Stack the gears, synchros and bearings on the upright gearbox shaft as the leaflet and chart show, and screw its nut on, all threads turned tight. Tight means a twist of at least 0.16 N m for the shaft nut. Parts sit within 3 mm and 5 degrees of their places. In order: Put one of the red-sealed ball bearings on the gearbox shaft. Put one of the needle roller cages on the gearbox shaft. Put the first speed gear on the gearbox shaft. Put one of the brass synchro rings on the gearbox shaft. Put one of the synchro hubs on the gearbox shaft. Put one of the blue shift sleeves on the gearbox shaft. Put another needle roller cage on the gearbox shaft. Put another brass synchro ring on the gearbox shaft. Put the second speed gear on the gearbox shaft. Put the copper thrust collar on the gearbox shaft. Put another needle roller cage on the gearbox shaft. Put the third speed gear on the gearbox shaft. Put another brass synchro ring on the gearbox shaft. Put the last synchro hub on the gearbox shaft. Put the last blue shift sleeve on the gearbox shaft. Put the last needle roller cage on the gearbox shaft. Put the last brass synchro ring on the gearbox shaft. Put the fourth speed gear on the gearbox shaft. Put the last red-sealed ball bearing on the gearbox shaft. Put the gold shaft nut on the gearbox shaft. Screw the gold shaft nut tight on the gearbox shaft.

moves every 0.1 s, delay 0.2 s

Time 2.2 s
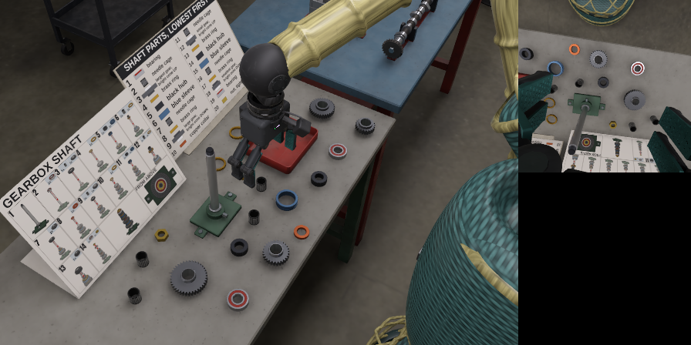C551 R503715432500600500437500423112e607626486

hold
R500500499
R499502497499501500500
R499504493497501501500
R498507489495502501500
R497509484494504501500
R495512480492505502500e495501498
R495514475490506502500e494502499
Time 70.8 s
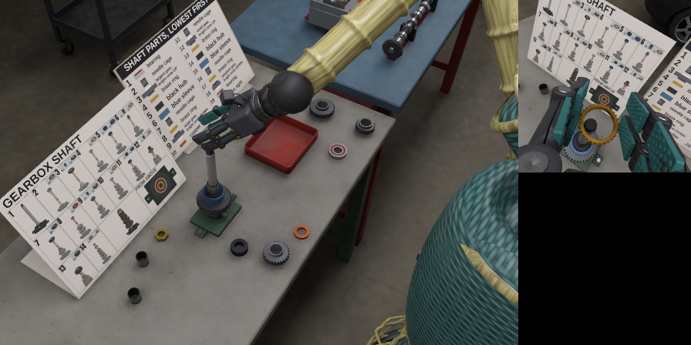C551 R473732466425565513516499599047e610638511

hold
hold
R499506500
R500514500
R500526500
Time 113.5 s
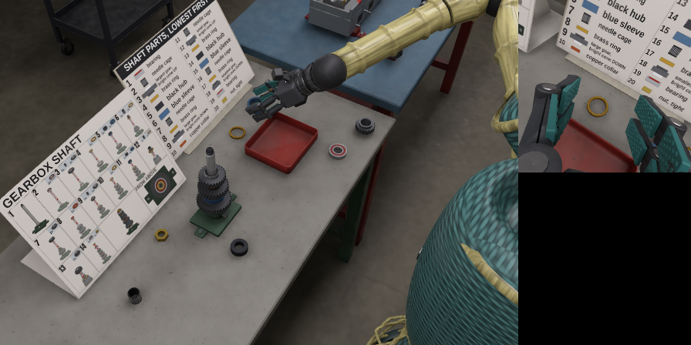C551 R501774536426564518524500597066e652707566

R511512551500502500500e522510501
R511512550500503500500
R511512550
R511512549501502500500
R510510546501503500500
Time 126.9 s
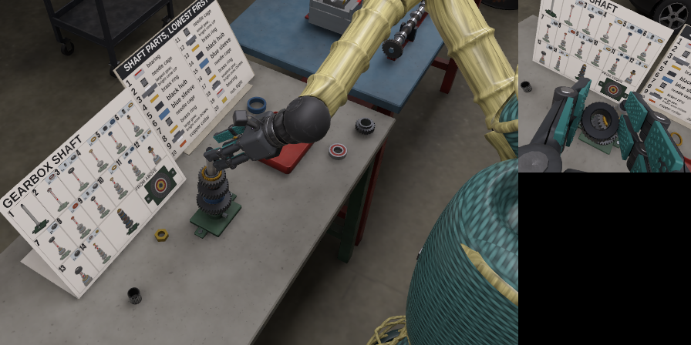C551 R481728452427565523530500595043e593672534

R486512524500492501500
R492509514500495501500
R496505505
R499502500500499500500
R500500500
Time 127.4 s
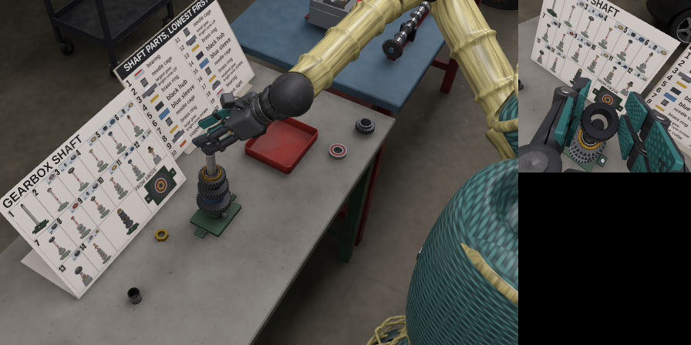C551 R473732465424564512515500599043e599682544

hold
hold
hold
R500505500
R500512500
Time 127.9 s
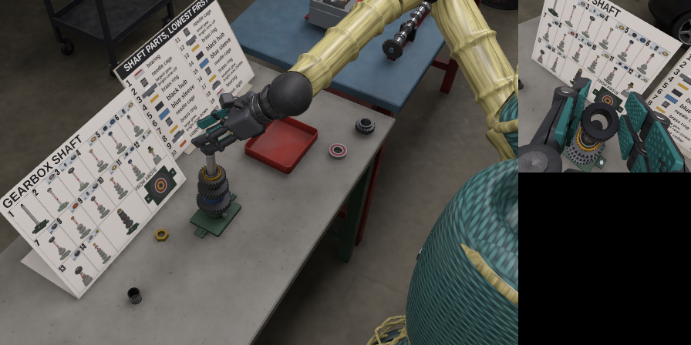C551 R472732465424564511514500599043e600682544

R500518499
R500522499
R500528499
R500533500e491520505
R500529500
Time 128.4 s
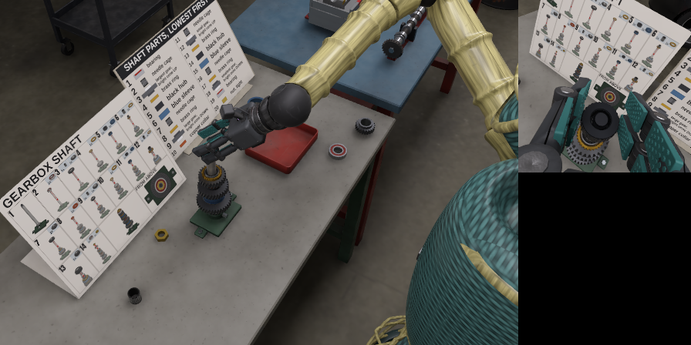C551 R472741465424564511514500599043e598686545

R500523500
R500514500
R500509500
R500503500
hold
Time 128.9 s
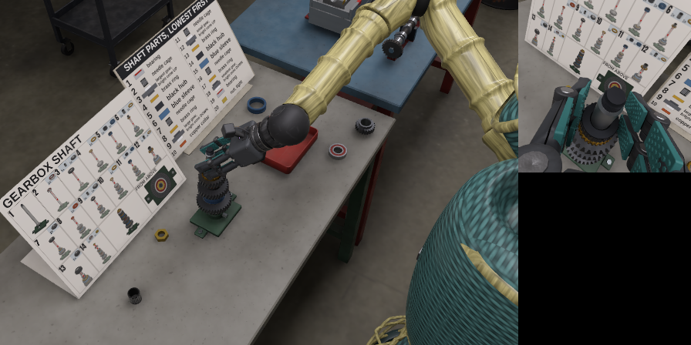C551 R473754465424564511514500599043e594694547

hold
R499502499500500499519
hold
hold
hold
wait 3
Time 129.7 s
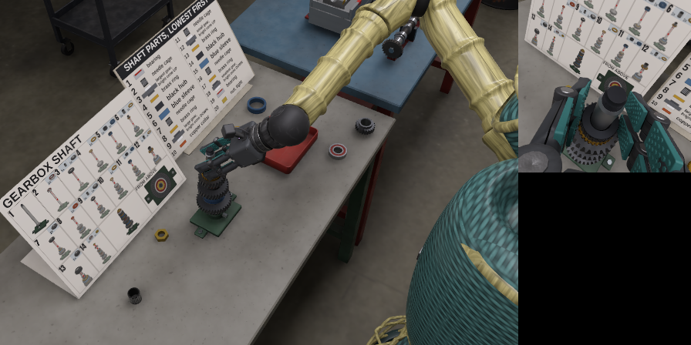C551 R473754465424564511515500599044e594694547

hold
R505497499
R512494498
R520490499
R527488502
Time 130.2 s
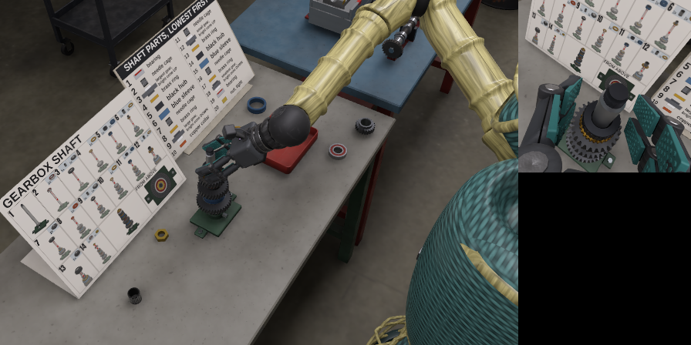C551 R474754465424564511514500599063e594694547

R526493512500501500514
R519503526500503500500
R512512539500504499500
R508516547500506499500e529517517
R507518550500508500500e526519515
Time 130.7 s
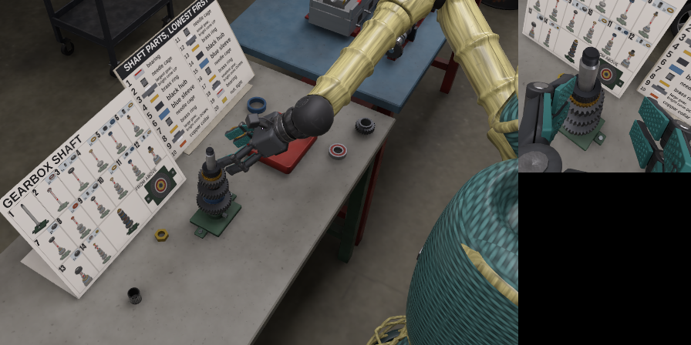C551 R485751470424564512516500599075e607692552

R507519551500509500500e526518514
R507519550501508500500
R507519550501508500500
R507518550500508500500
R507518551500508500500
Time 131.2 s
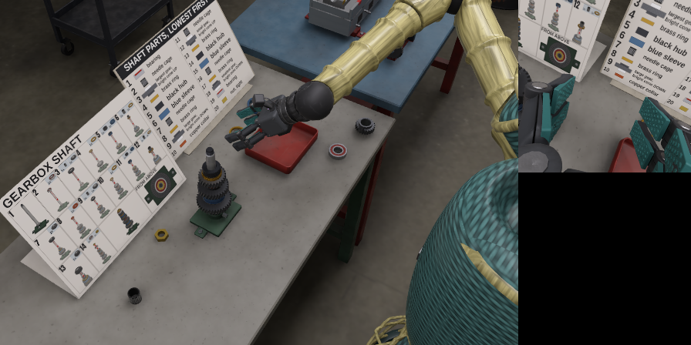C551 R489761498427564522529500596077e622702561

R506518550500508500500
R506518549500508500500
R507518550501509500500e520517507
R508519550501508500500
R507519551500508500500
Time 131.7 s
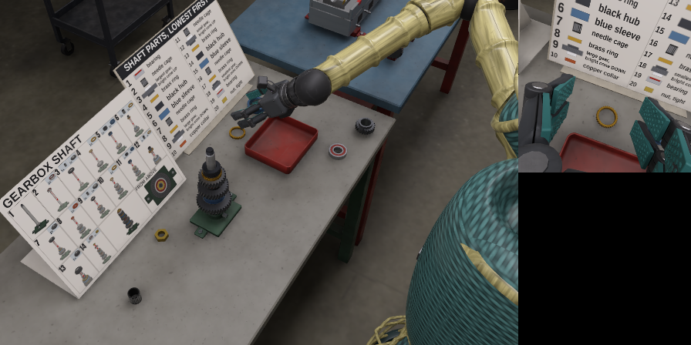C551 R493773529432564534545501589077e635710565

R507518550500508500500
R506517548501508500500
R506516544501508500500
R505513535500506500500
R504508523500504500500
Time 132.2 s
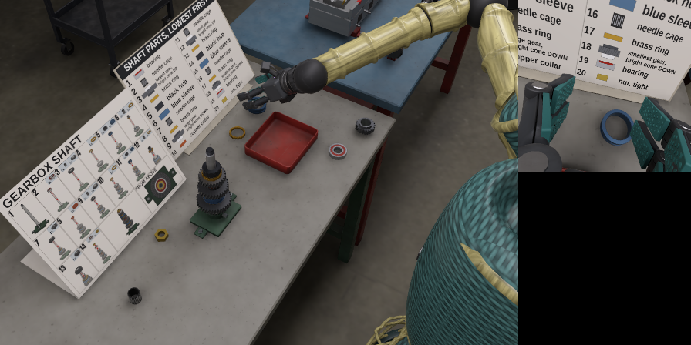C551 R497783556438564544558500582077e643717568

R502503512
hold
R500500500
hold
hold
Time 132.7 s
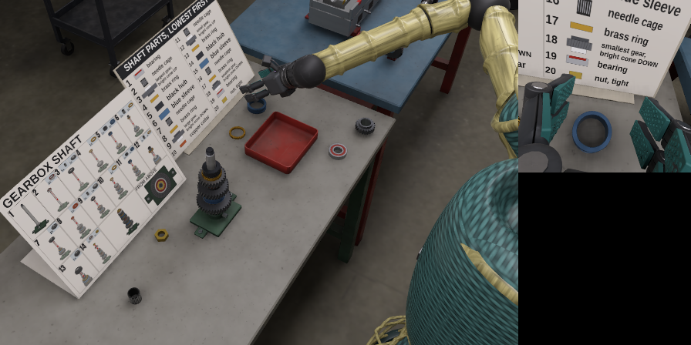C551 R498786566440564547562500579077e646719568

R499507499
R499515499
R499524499
R499527499e496516502
R499522499
R500513499
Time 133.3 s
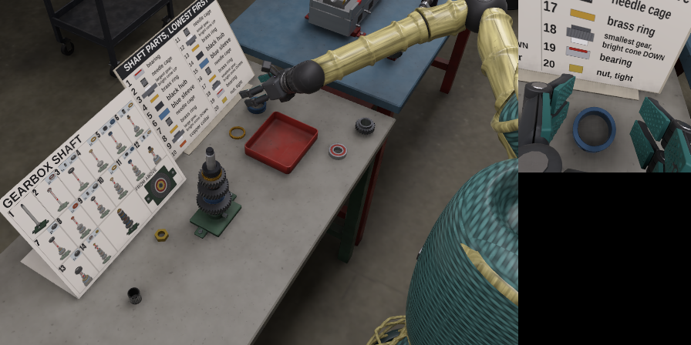C551 R498793566440564547562500579077e644722568

R500505499
hold
hold
R500500499500500500466
hold
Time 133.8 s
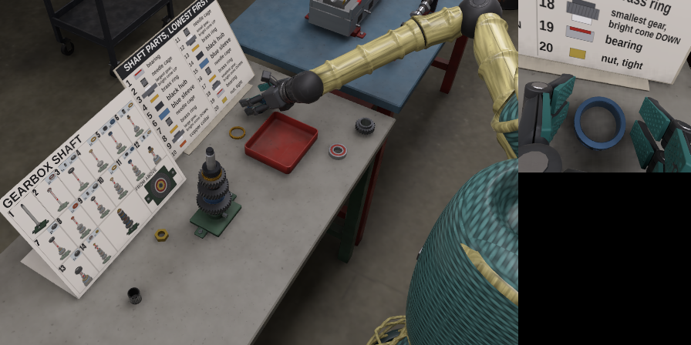C551 R498799565440564547562500579077e643726569

hold
hold
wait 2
R500495500
R500488500
R498476495
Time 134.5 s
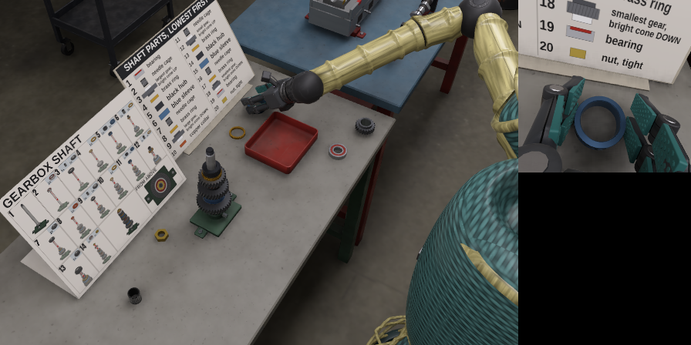C551 R498799565440564547562500579057e643726569

R497463488
R495459479500499500500
R492462469500497500500
R490466463500495499500
R489467460500494500500e488484496
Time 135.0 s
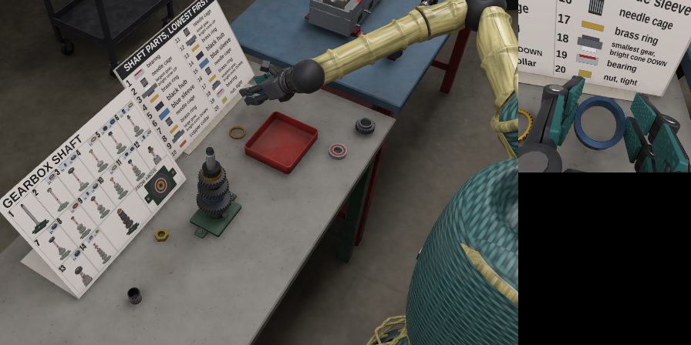C551 R496785560439564547561500579057e643719568

R489466460500493500500e489485496
R490467461500493500500
R489468461500493500500
R489468460500493500500
R489468460500493500500
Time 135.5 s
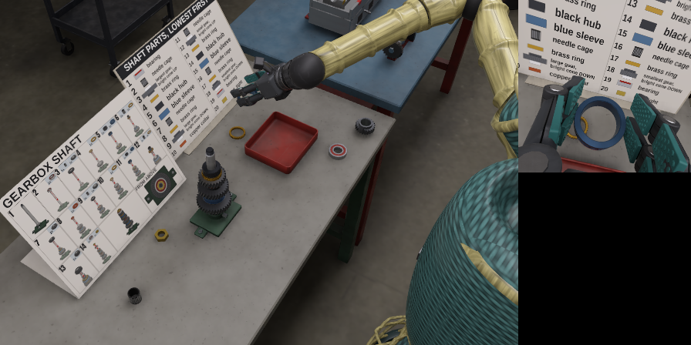C551 R491766539435564540552500585057e637709565

R490469459500493500500
R489471458500493500500
R489471457500493500500
R489473456500493500500e480484490
R489474456500493500500
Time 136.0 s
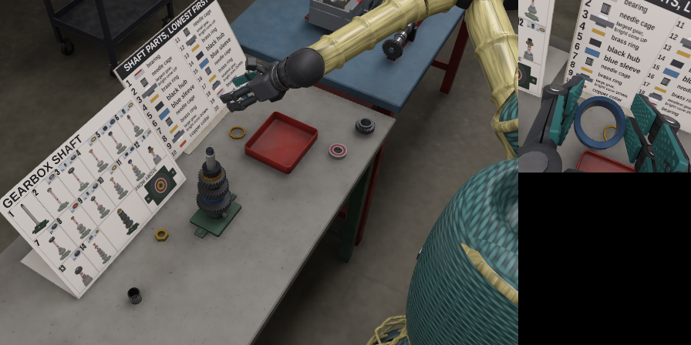C551 R485750517430564531540500592057e628697560

R488477456500493500500
R487479454500493500500
R488482452500493500500
R488485452499493500500
R488490454499493501500e474493486
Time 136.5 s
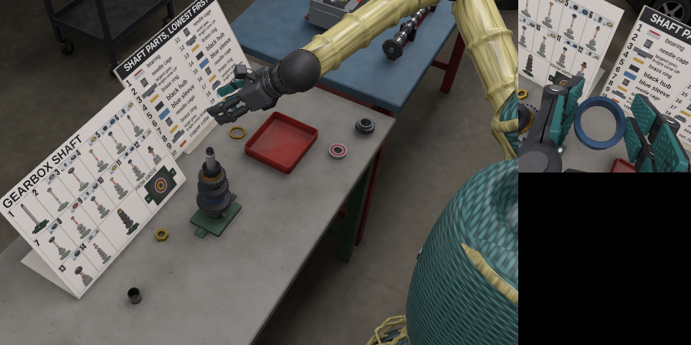C551 R479736492427565522528499596057e615687553

R489495457500493501500e474497487
R491500466500495500500
R494501478500497500500
R497501488500498500500
hold
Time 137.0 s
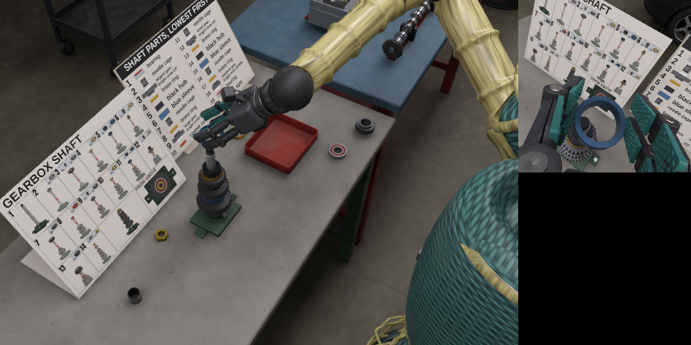C551 R473732468425565513517500599057e601682545

hold
hold
R500500499
R500503499
R501510500
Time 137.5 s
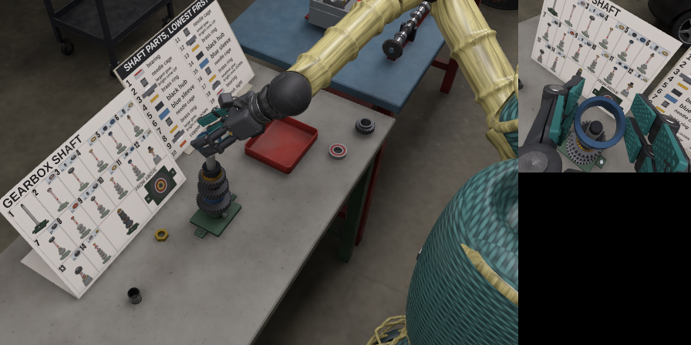C551 R472732465424565511515500599057e599682544

R501520500
R500531500
R500534500
R500528499
R500521499
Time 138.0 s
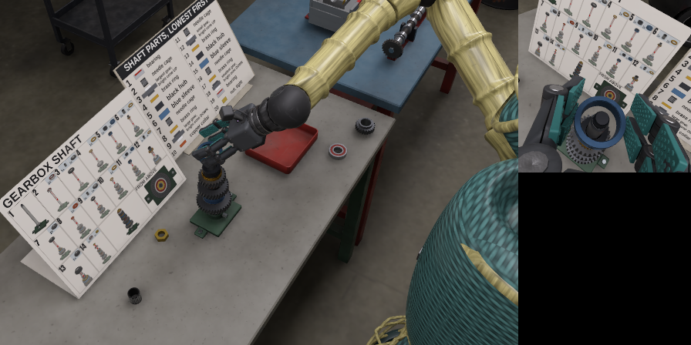C551 R472743465425565511515500599057e597686545

R500517499
R500514500
R501512500
R501508499
hold
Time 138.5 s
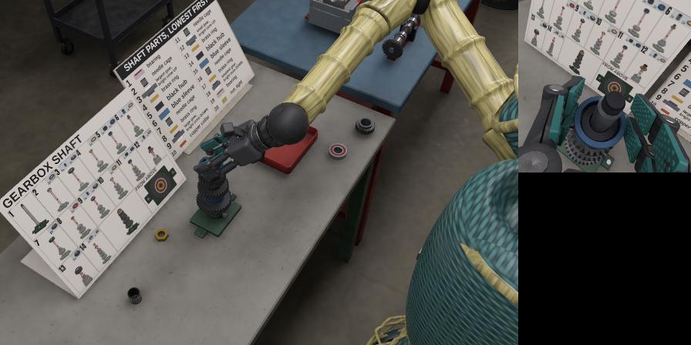C551 R472754465424565511515500599057e594692546

R500500500
hold
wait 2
R500500500500500500519
hold
hold
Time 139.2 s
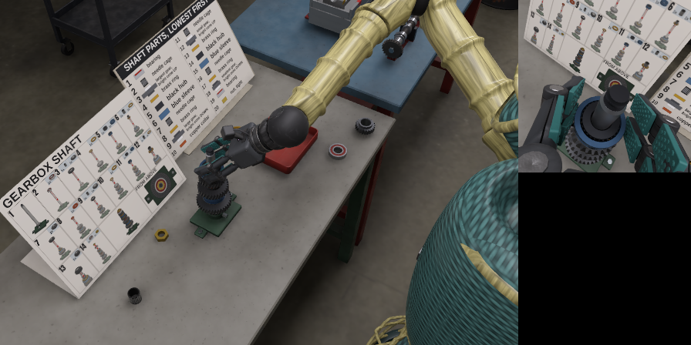C551 R472755465424565511515500599057e594693547

R500500499
R501499499e500504502
R508496498e505501503
R516493497
R525487493
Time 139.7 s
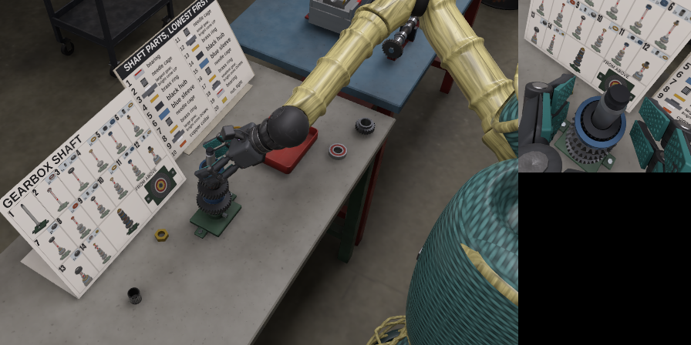C551 R473755465425565511515500599076e594694547

R530486488500500500470
R522494481
R510504473
R498513462
R491518454
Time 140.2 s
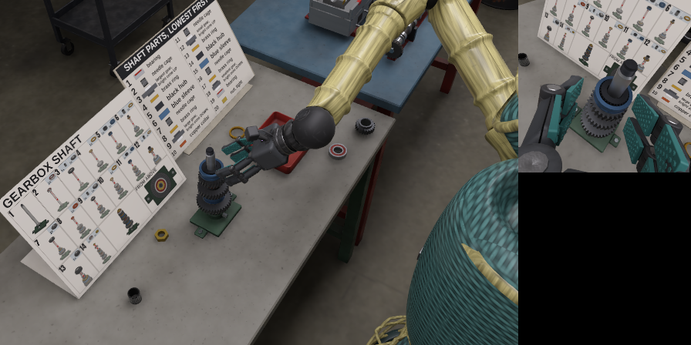C551 R485750458424564511515500599049e599689547

R483521453
R476522457e449512469
R469522461
R466523465
R464522467
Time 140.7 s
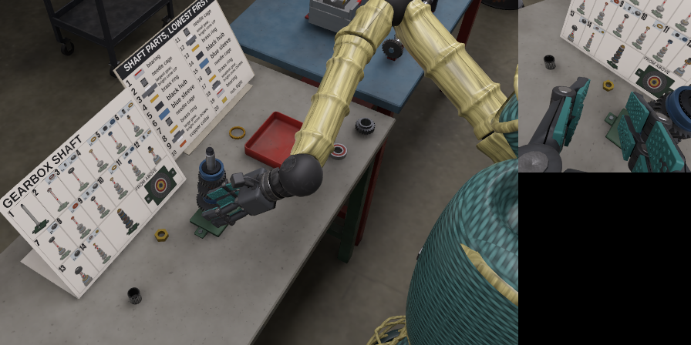C551 R477761434425565511515500599046e575691533

R461522470
R459521473
R458522474
R457521476
R456521478
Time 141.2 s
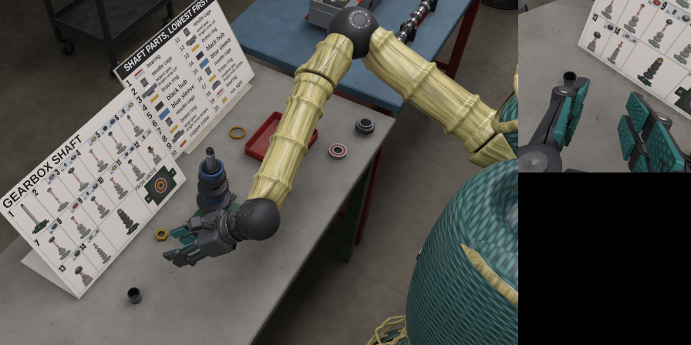C551 R455773417425565511515500599046e553700515

R458519481
R462517484
R473511489
R484507494
R492502499
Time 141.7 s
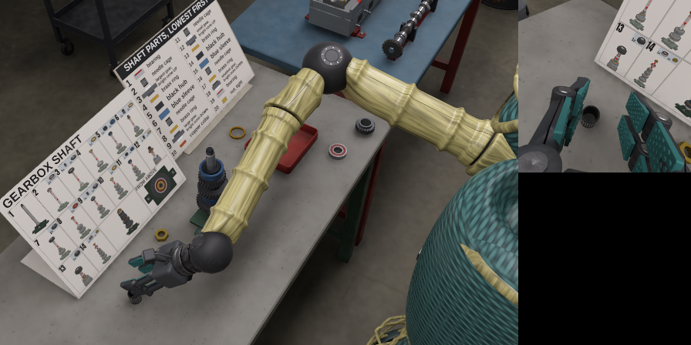C551 R433784406425565511515500599046e538711498

hold
hold
hold
R500500500
R500501499
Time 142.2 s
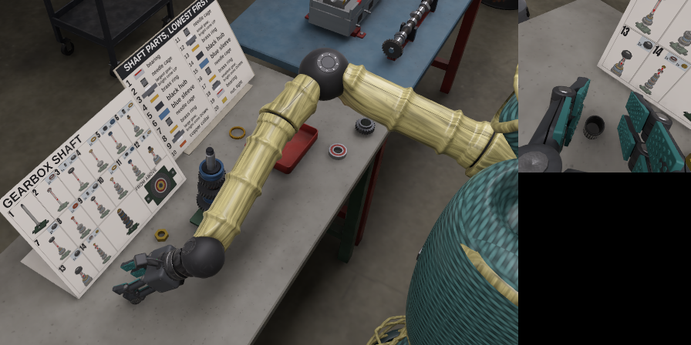C551 R430785405424564511515500599046e536713495

R499507499
R498515499
R498523500
R499525500
R500520500
R500513500
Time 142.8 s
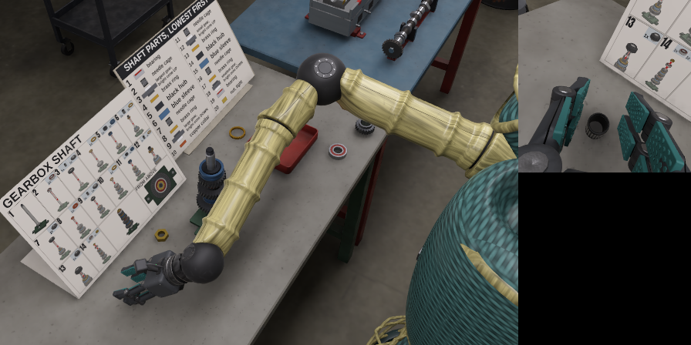C551 R429792405424565511515500599046e535717494

R500506499
hold
hold
hold
R500500500500500500468
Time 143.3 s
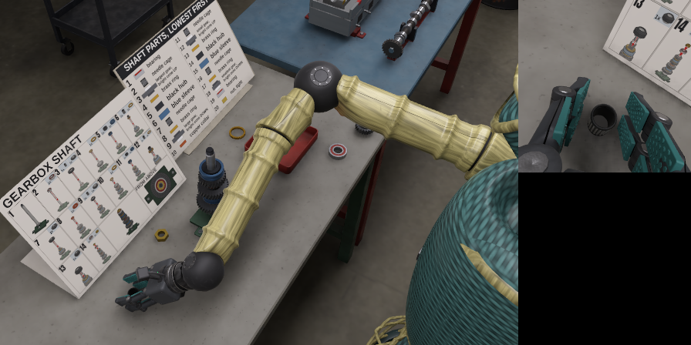C551 R429798404424564511515500599046e534721493

hold
hold
hold
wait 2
R501495500
R501488500
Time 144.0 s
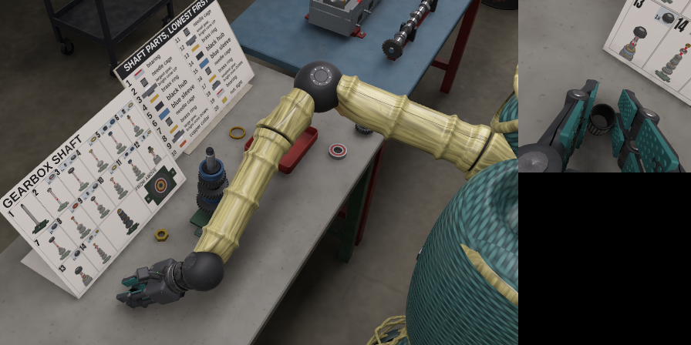C551 R429798404424564511515500599027e534721493

R502477503
R505464507
R510458514
R515458521
R518461526
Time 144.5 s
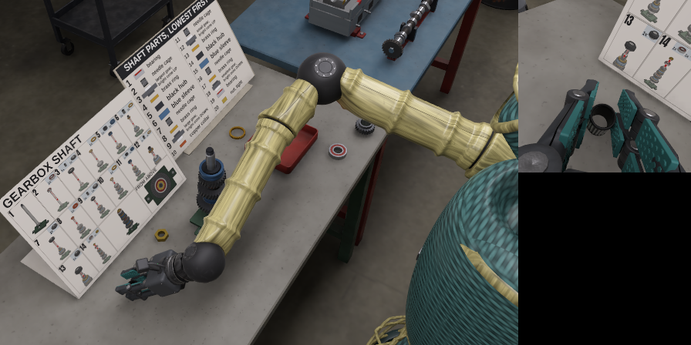C551 R430791405424564511515500599027e537715496

R520462528
R520463528
R520463528
R521463529
R521464530
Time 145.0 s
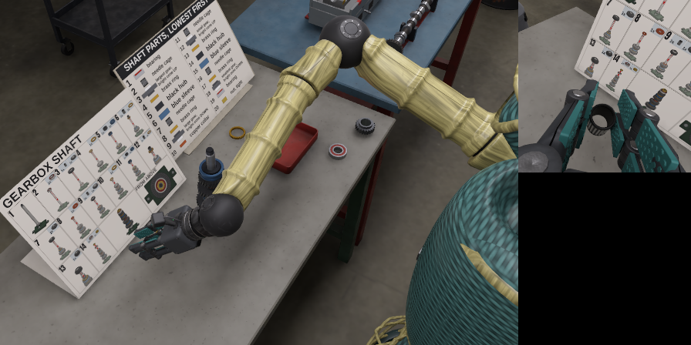C551 R440766420424564511515500599027e549700510

R521465530
R522466531
R523468532
R523469534
R524472535
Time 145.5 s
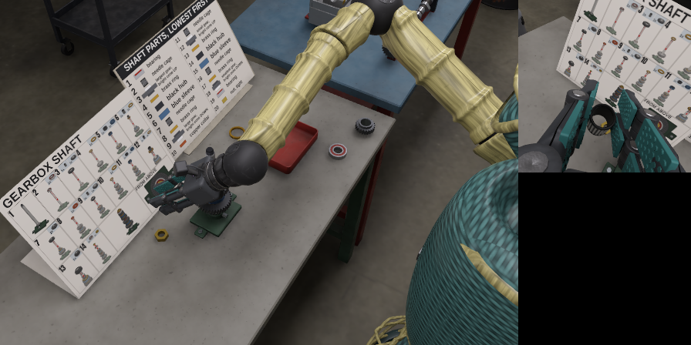C551 R452747436424564511515500599027e567688525

R526476536
R526481536
R524489534e537502524
R519496528e530506521
R512501519
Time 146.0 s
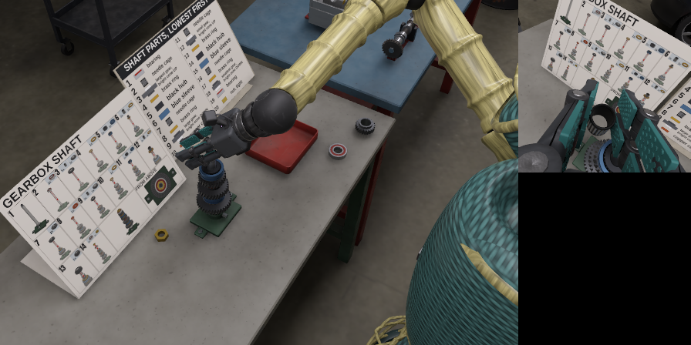C551 R466732456424564511515500599027e589682538

R507502510
hold
hold
hold
hold
